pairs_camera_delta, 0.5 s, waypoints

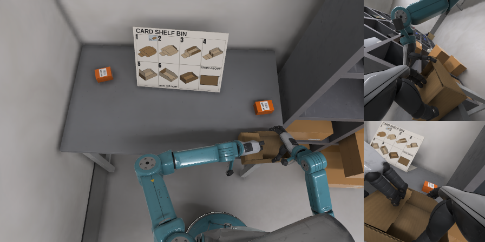R 398 106 1142, -35 29 89, 5 -94 33, 96, tips 17 -23 116, 22 116 117, 5 118 118. L 289 118 1123, 15 8 99, -96 24 13, 63, tips 15 -8 124, 21 -87 125, 4 -85 126. Base. Camera 1167, -1 -37 -93

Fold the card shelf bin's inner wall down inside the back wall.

R: position x=-1 y=+3 z=+5 rotation rx=-0.2 ry=+0.0 rz=-0.1 thumb thumb_x=-4 thumb_y=+20 thumb_z=+6 index index_x=-2 index_y=-26 index_z=+6 middle middle_x=+0 middle_y=-16 middle_z=+3 | L: position x=-7 y=+2 z=+29 rotation rx=-3.7 ry=-2.5 rz=+4.9 grip=-14 thumb thumb_x=+0 thumb_y=-9 thumb_z=+0 index index_x=-1 index_y=+4 index_z=+0 middle middle_x=+0 middle_y=+5 middle_z=+0 | base forward=+0 left=+0 turn_left=+0.0
